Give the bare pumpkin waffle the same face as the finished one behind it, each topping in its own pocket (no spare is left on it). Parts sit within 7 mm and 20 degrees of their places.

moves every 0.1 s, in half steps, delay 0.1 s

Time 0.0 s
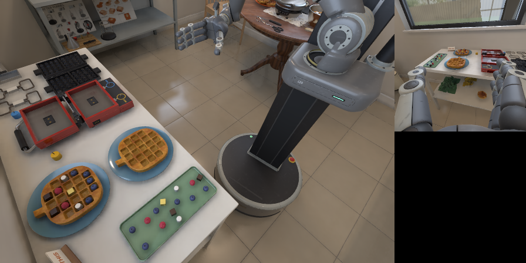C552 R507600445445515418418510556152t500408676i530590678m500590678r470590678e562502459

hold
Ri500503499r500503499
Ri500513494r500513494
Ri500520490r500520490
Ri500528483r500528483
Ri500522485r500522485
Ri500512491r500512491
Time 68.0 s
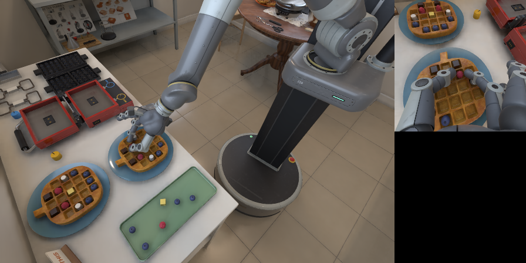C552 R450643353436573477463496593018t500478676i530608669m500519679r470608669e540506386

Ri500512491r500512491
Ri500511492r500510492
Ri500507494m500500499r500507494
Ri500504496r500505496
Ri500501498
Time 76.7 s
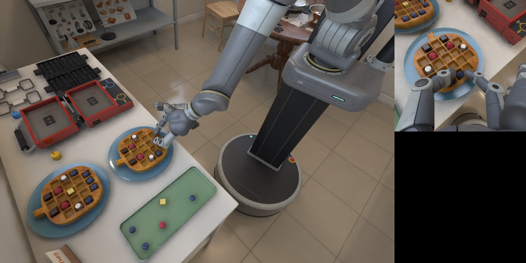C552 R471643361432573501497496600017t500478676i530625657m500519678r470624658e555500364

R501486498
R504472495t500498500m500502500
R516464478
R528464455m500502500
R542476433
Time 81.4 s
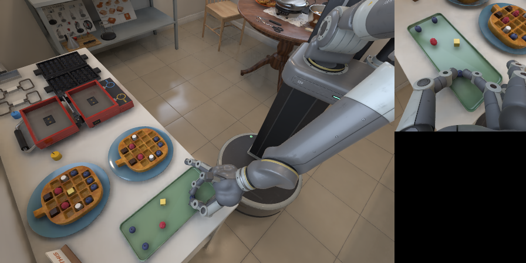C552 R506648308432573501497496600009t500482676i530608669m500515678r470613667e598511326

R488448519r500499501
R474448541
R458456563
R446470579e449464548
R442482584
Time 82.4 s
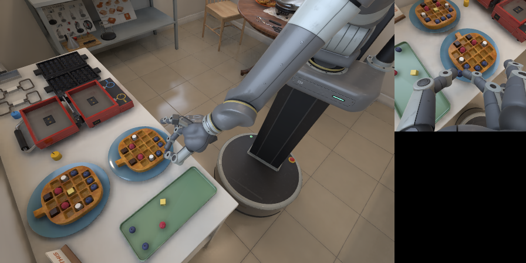C552 R483633343432573501497496600009t500482676i530603672m500514678r470611668e576495349

R442508584
R446510579
R456514568
R467518551
R480518531
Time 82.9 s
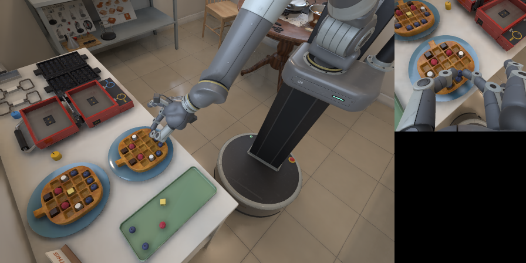C552 R469636364432573501497496600009t500482676i530603672m500514678r470611668e559496366

R489514515
hold
hold
hold
hold
R501512503
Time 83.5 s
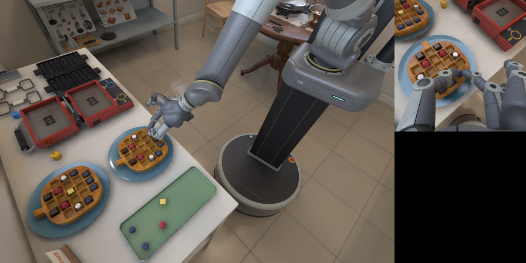C552 R466638367432573501497496600009t500482676i530603672m500514678r470611668e554498369

R501522503
R500520500
R500512500t500503499m500495498
Rt500501500m500498500r500501500
R500500500t500499500m500501500
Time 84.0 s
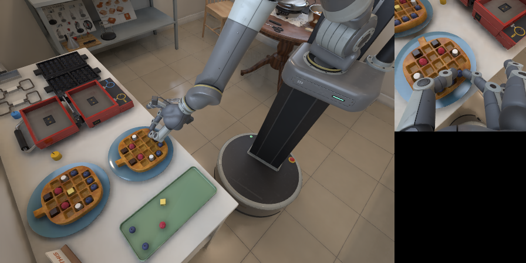C552 R467643367432573501497496600009t500482676i530603672m500515678r470611668e552501369

Rt500498500m500502500
Rt500496500m500503500
Rr500499501
Rt500499500i500506496m500503500r500503498
Ri500513491r500508494
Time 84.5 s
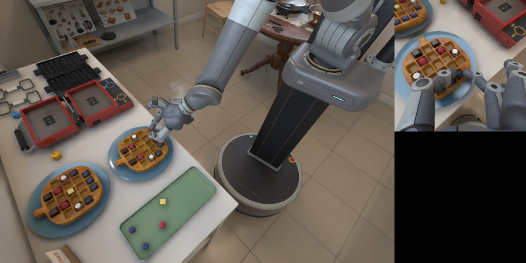C552 R467643367432573501497496600015t500479676i530603672m500518679r470612668e552501369

Ri500516489
Ri500513491r500509492
Rt500499500i500509493r500505495
Ri500505496r500505496
Ri500503497
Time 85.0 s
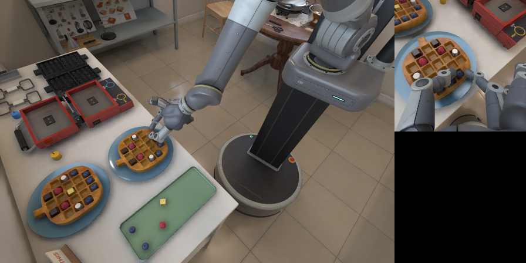C552 R467643367432573501497496600017t500479676i530621660m500519678r470618663e552501369

R500498500i500502498r500505496
R501486498r500505496
R501470494t500498500m500502500
R507464473
R516466448500498500500r500502498
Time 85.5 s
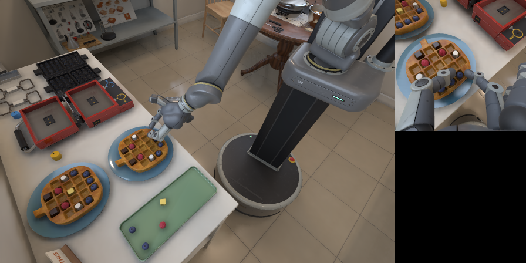C552 R466640367432573501497496600018t500478676i530624657m500520678r470623659e554498369

R522478423500496500500
R526488404500496500500
R526498398500496500500r500503497
R528502394500496500500
R527506396500496500500e559526419
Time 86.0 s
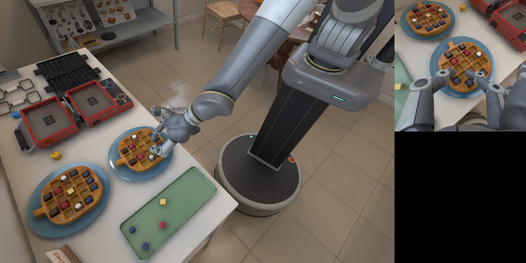C552 R472634347432573498494497600022t500476676i530624657m500521679r470622659e566497356

R529508397502496501500e563534418
R529512397502496501500e566540422
R526514403500496500500e570548423
R522518414500496500500e567552429
R520520428e562554437
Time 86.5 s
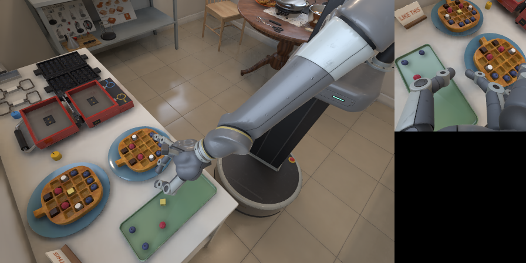C552 R480637316432574496490496599022t500476676i530624657m500521679r470622659e584506334

R514520452499498502500e545544456
R507518473e521530476
R502512490
hold
hold
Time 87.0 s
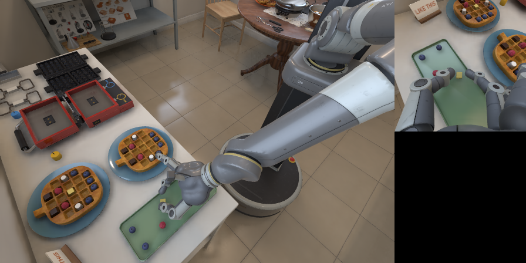C552 R484642304432573495489496599022t500476676i530624657m500521679r470622659e594517323

hold
R500514500
R500528500
R498528499
R500522500
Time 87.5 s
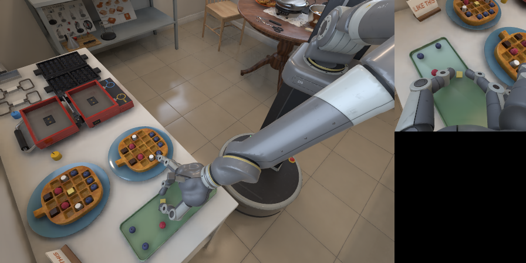C552 R484645304432573495489497599022t500476676i530624657m500521679r470622659e592518323

R502516501
R500510500
hold
hold
hold
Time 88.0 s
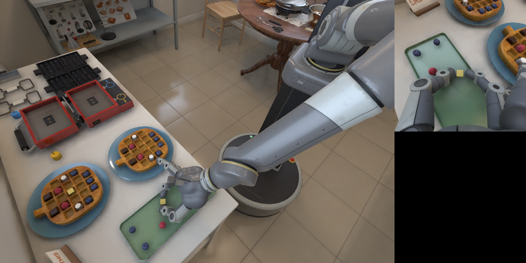C552 R484649304432573495489497599022t500476676i530624657m500521679r470622659e589520323

Rt500505500m500494500r500503498
hold
Rt500505500m500494500
Rt500505500m500494500
Rt500502499i500499501m500495498r500500501
Rt500503498i500494505m500493497r500494505
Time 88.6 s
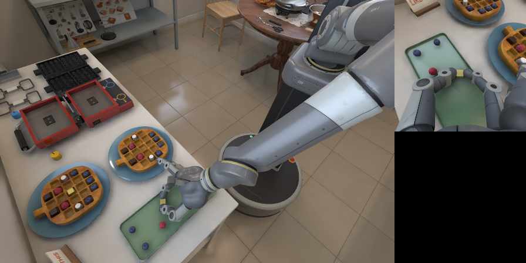C552 R484649304432573495488497599014t500480676i530624657m500517679r470624657e589520323

Ri500493506r500493506
Ri500492506m500495498
Ri500492506r500499501
Ri500492506r500501499
hold
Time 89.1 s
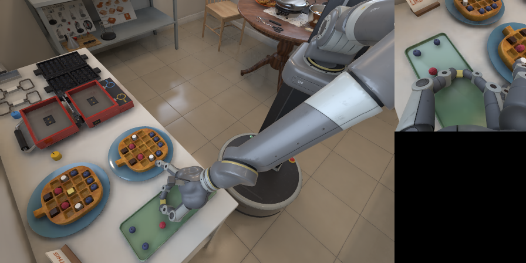C552 R484649304432573495488497599012t500480676i530615664m500515678r470614666e589520323

R500492500i500495503
R500476500r500498502
R499456502500496500500i500498501r500496503
R497438507500490500500
R490432524501486498500r500499500
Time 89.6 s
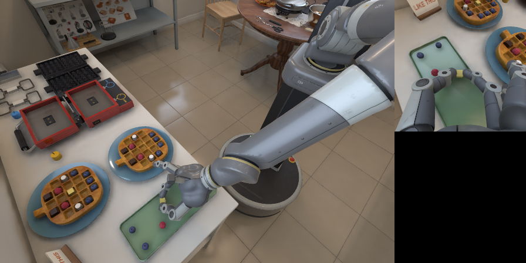C552 R484643304432573494487497599012t500480676i530608669m500515678r470614666e590516325

R479436543501482498500e445418588
R475444553500478500500m500495498r500499501e435424601
R472462555500478500500r500496502e432444597
R471480557498480499500e433462591
R473490558498482499500r500499501e436472588
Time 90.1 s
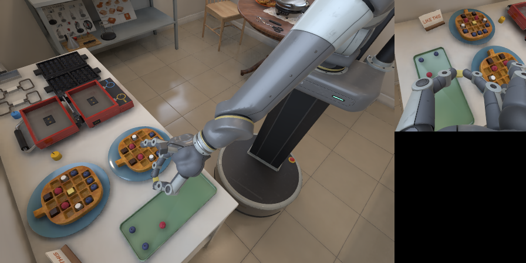C552 R478628315434573482470496595012t500480676i530608669m500515678r470611668e576496348

R472494560498482499500r500499500e441480588
R468498565498480499500e443488589
R467504566500478500500e443496587
R468510569500478500500e445502588
R468516571498478499500e445510588
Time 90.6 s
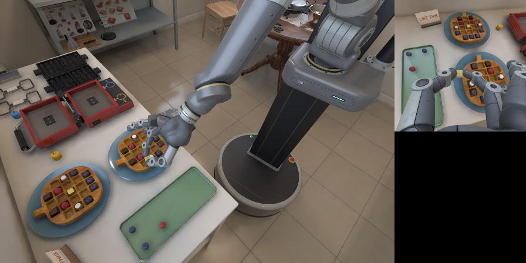C552 R471626330438573471455496589012t500480676i530608669m500515678r470607670e561491371

R464520574499476497500e447518584
R466530570501478498500
R471542562500482500500
R482542542498488499500
R491534522498492499500
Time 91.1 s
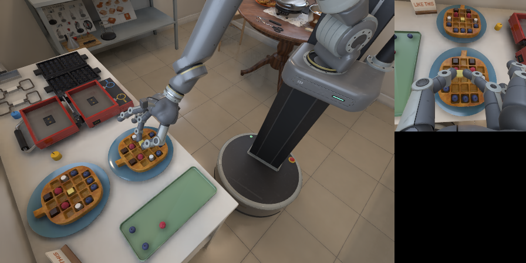C552 R461634350446573459436496577012t500480676i530608669m500515678r470607669e546497392

R497520507
hold
hold
R498512499
R498524499
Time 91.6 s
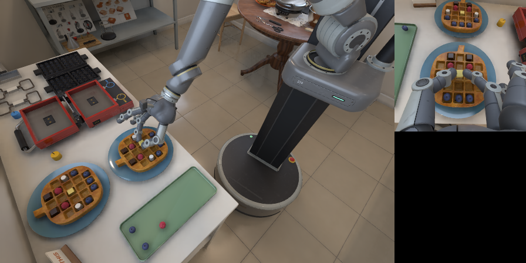C552 R460638353448573456433497574012t500480676i530608669m500515678r470607669e542501396

R498522499
R500512500t500502499m500496498
R500504500t500501500m500499500
R500502500502500501500t500499500m500501500
Rt500498500m500502500
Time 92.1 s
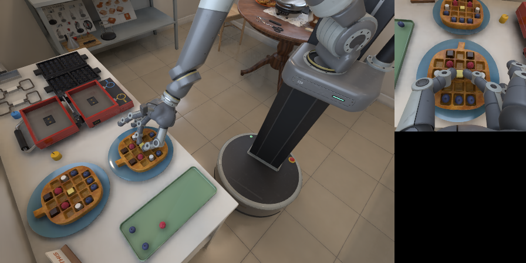C552 R460643353448573456433497575013t500480676i530608669m500516678r470607669e540504395

Rt500497500m500502500
hold
Rt500499500i500502499m500503500r500502499
Rt500501500i500509494r500509494
Rt500501500i500512491r500511493
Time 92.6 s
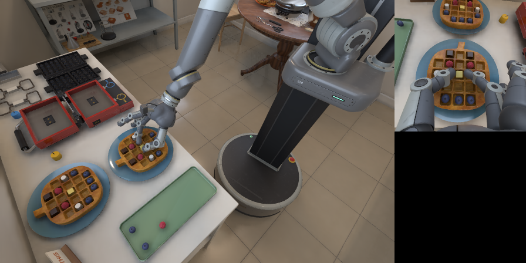C552 R460643353447573457433496575018t500477676i530608669m500518679r470607669e540504394

Ri500512491r500511493
Ri500508493r500509494
R500498500i500505496r500506495
R500486500
R500474496t500498500m500501499r500503497
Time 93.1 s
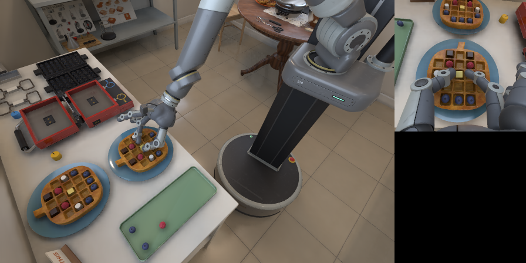C552 R460643353447573457433496575019t500478676i530622659m500520679r470622659e540504394

R501464477500502500500
R504464454m500501500r500504497
R505474428500504500500r500504496
R505488413500506500500i500501500r500502498
R506496405500508500500
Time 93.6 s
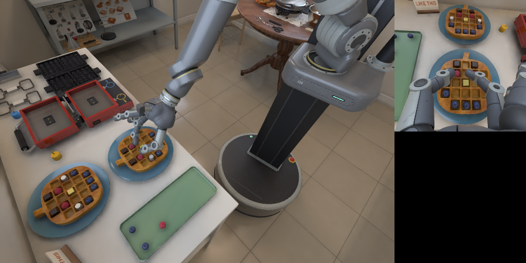C552 R460634343446573457435497576022t500476676i530624657m500522678r470624658e545499390

R506500405500508500500
R506502405500508500500
R506504405502508501500
R506506405502508501500
R506510405499508502500
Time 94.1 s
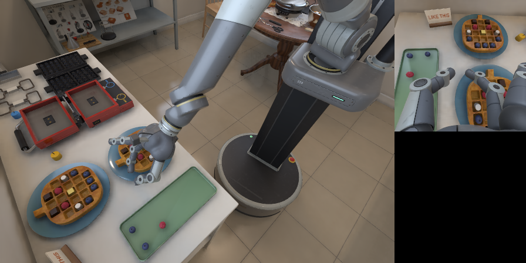C552 R462635317444573462441497580022t500476676i530624658m500522678r470625657e551502368

R505512407499508502500
R506514409500508500500
R505516417502506501500
R504518434501504503500
R503518458
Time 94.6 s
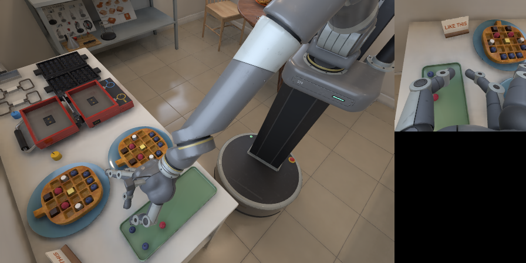C552 R463638291442574466446497584022t500476676i530624658m500522678r470624657e560512346

R501516477
R499510491500502500500
hold
hold
hold
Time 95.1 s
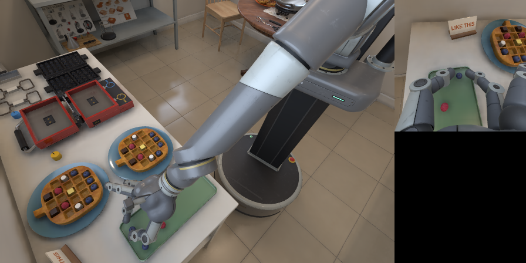C552 R463642285441573467448496585022t500476676i530624658m500522678r470624657e562517339

R500514500
R502528501
R502530501
R500522500
R500516500
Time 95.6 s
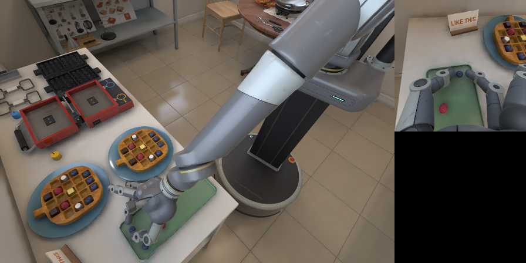C552 R464646285441573467448496585022t500476676i530624658m500522678r470624657e561520338

R500508500e501508494
R500504500e502504496
Re501502498
hold
R500500500t500504500m500495500
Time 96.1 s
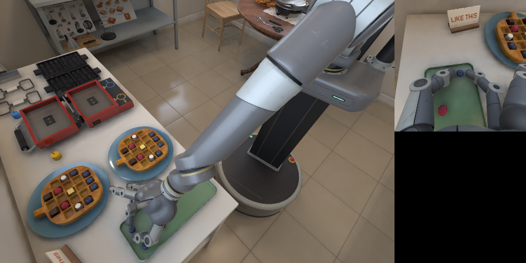C552 R464649285441573467448496585022t500476676i530624658m500522678r470624657e561522337

hold
Rt500504500m500495500
Rt500504500m500494500
Rt500504500m500495500
Rt500504500m500498500
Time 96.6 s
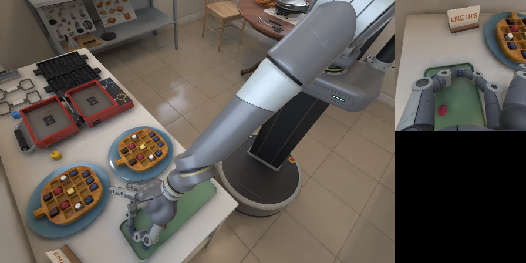C552 R464649285441573467448496585013t500480676i530624658m500516678r470624657e561522337

Rt500502499i500500499m500496498r500499501
Rt500503499i500496503m500493497r500493505
Rt500504499i500494505m500491497r500493506
Ri500496503m500493498r500492506
Ri500499501r500492506
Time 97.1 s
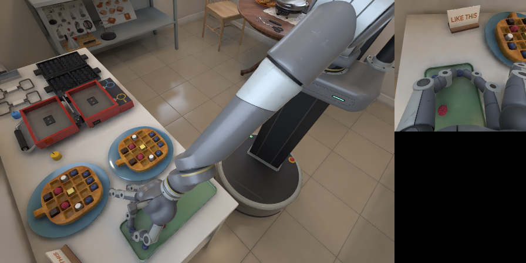C552 R464649285441573467448496585009t500481676i530617664m500514678r470619661e561522337

Rt500505498i500500499r500492506
Ri500501499r500492505
R500498500m500493497r500493505
R500486500i500494504r500495503
R498470504i500494504r500496502
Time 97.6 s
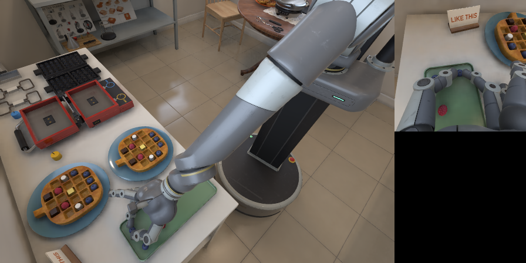C552 R464649285441573467448496585008t500482676i530614666m500514678r470608669e561522337

R497454516t500501500
R498446536500504500500t500501500i500497502
R495454563498506499500t500500501i500516488m500502502r500520486
R492464586500508500500t500502501m500500502
R490476600500510500500t500503501r500516488
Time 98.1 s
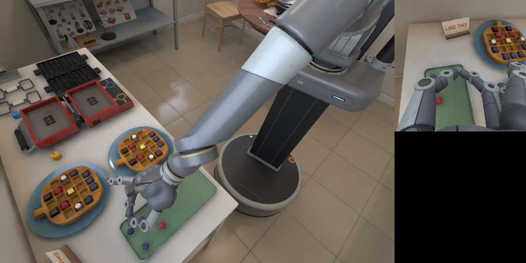C552 R463637293440573468450497586000t500485675i530611668m500508676r470608669e562511344

R492484601500510500500t500504501m500498501e490466544
R492492601500510500500t500504500r500502498e487474540
R491496577t500502499m500497499e489482530
R496498535501502498500t500505498i500497502m500491497r500495504
Rt500503498i500495504m500493497r500493506
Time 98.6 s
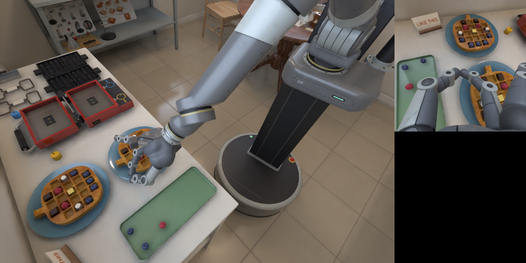C552 R461633319437573473457497590000t500488676i530624658m500509679r470624657e560503355

Rt500503499i500495504m500494498r500492506
Ri500498501r500493505
Ri500501499r500493505
R500496496m500495498
R502490486i500504497r500496503
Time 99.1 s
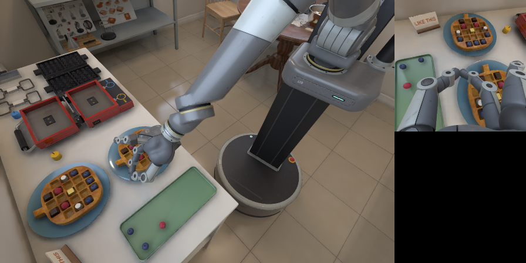C552 R460633320437573473457497590000t500488676i530613666m500507678r470615664e560502355

R502486470500496500500t500502499i500503497m500497498r500499501
R501488452500488500500t500497499i500505496m500503499r500504497
R502494435500480500500t500490500i500505496m500511500r500511492
R502502425500472500500t500488500i500514489m500514500r500512491
R504510419500466500500r500509493
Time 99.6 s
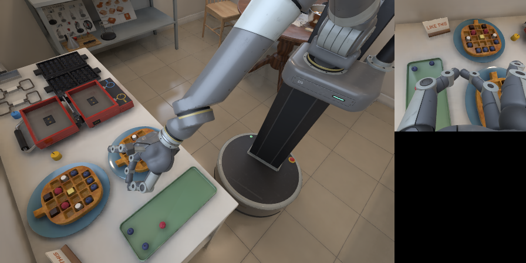C552 R461630309440573468450496586002t500485676i530613666m500511678r470615664e559502356

R502516418498466499500i500509492
R501526426498468499500t500498500m500502500
R500534439498470499500r500501499
R502538455498476499500i500503497
R499534476497486501500
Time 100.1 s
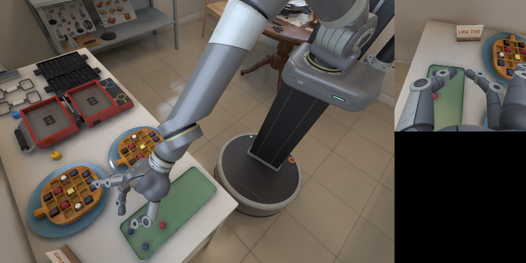C552 R462636288452574452426496567022t500476676i530622659m500522678r470624657e545512364

R500526489497492501500
hold
hold
R502500501
hold
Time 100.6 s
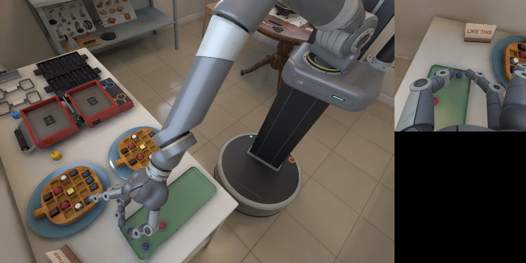C552 R462642285456573448421497562022t500476676i530622659m500522678r470625657e540518367

hold
R500514500
R503528499
R501530498
R500522500502502501500
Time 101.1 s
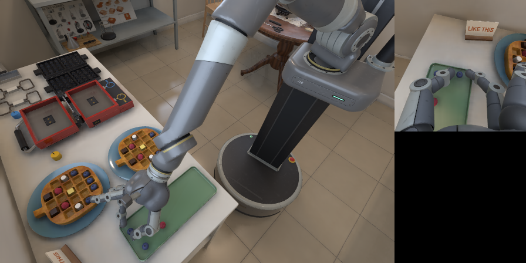C552 R462645284456573448421497562022t500476676i530622659m500522678r470625657e539520366

R499514502
R501508498500500500500
R500504500
hold
Rt500504500i500503498m500496500
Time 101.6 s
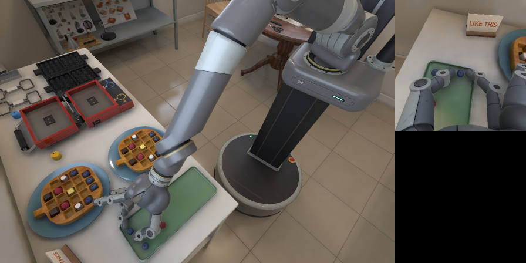C552 R462649284456573448422496562022t500476676i530622659m500522678r470625657e539522364

Rt500505500m500495500
Rt500505500
Rt500505500m500495500
Rt500505500m500495500
Rt500505500m500495500
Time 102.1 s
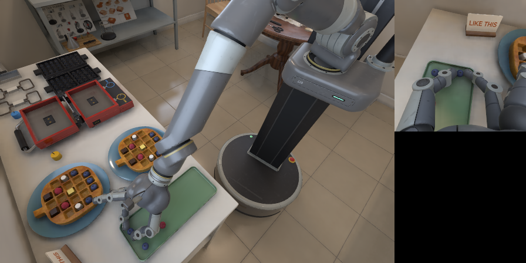C552 R462649284456573448422496562013t500481676i530624657m500517678r470625657e539522364

Rt500502499i500499501m500496498r500498501
Rt500503498i500494505m500494497r500494505
Rt500505498i500493506m500492497r500493506
Rt500506498i500492506r500492506
Ri500492506r500492506
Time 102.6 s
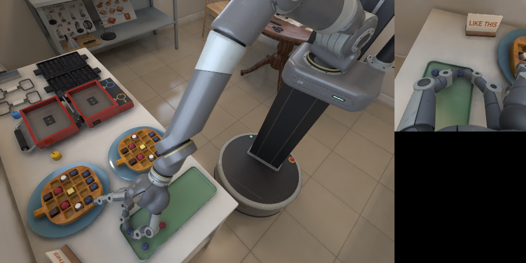C552 R462649284456573448422496562010t500482676i530620661m500515678r470620661e539522364

Ri500492506r500492506
Ri500492505r500492505
R500498500i500492505m500492497r500492505
R500486500i500494504
R500470504
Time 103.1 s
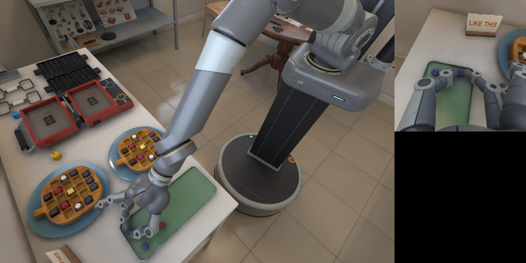C552 R462649284456573448422496562009t500483676i530608669m500515678r470608669e539522364

R499454517500504500500i500497502r500497502
R498446536500510500500
R497452562500514500500e530444511
R495464587501518498500e531446513
R492476599501520498500e527454514
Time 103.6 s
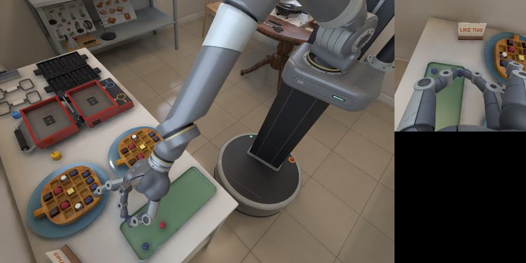C552 R462637293452573451426496567009t500483676i530604672m500515678r470604672e544511367

R494486602500522500500e523464512
R494492600500524500500
R494494602500524500500
R494496602502524501500
R494500602502524501500
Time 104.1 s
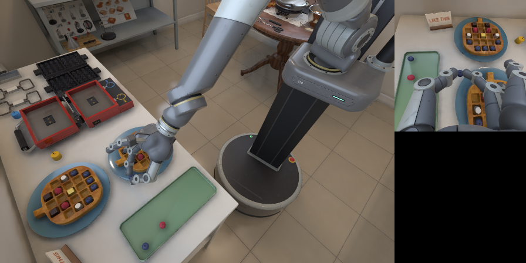C552 R460633321443573462442497581009t500483676i530604672m500515678r470603672e550501371

R492502599500524500500
R492504601500524500500
R491506603500522500500e500496511
R494510600503520499500
R495514587502516501500
